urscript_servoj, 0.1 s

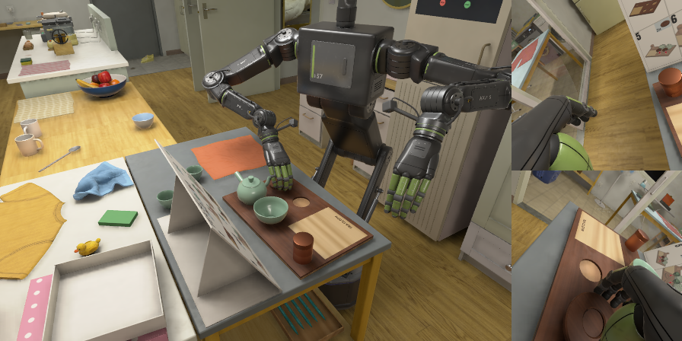R joints 60 39 -94 117 34 -42 37, 376 -2 796, 5 12 -99, 53 84 13, 78, tips 15 -4 125, 21 89 125, 4 90 125, -13 84 122, -27 85 109. L joints 73 78 -68 105 71 -63 30, 498 405 977, 0 -1 -100, -100 -1 0, 96, tips 15 12 123, 21 -104 125, 4 -106 126, -12 -107 122, -28 -104 102. Torso joints 405. Base. Camera 1184 562 1444, -65 -55 -52, -63 78 -3
servoj([1.0435, 0.6821, -1.6359, 2.0502, 0.5988, -0.7329, 0.6397]) # right
rq_move(48) # right
set_thumb([0.015, -0.004, 0.125]) # right
set_index([0.021, 0.089, 0.125]) # right
set_middle([0.004, 0.090, 0.125]) # right
set_ring([-0.013, 0.084, 0.122]) # right
set_little([-0.027, 0.085, 0.109]) # right
servoj([1.2753, 1.3698, -1.1954, 1.8295, 1.2350, -1.0919, 0.5201]) # left
rq_move(0) # left
set_thumb([0.015, 0.012, 0.123]) # left
set_index([0.021, -0.104, 0.125]) # left
set_middle([0.004, -0.106, 0.126]) # left
set_ring([-0.012, -0.107, 0.122]) # left
set_little([-0.028, -0.104, 0.102]) # left
set_torso([0.405])
set_base([0.000, 0.000, 0.0000])

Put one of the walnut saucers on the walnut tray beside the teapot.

servoj([1.0313, 0.6887, -1.6374, 2.0503, 0.5862, -0.7257, 0.6393]) # right
rq_move(88) # right
set_thumb([0.014, 0.006, 0.126]) # right
set_index([0.020, 0.083, 0.125]) # right
set_middle([0.004, 0.086, 0.125]) # right
set_ring([-0.012, 0.084, 0.122]) # right
set_index([0.021, -0.106, 0.125]) # left
set_ring([-0.012, -0.106, 0.122]) # left
set_base([0.000, 0.000, -0.0001])
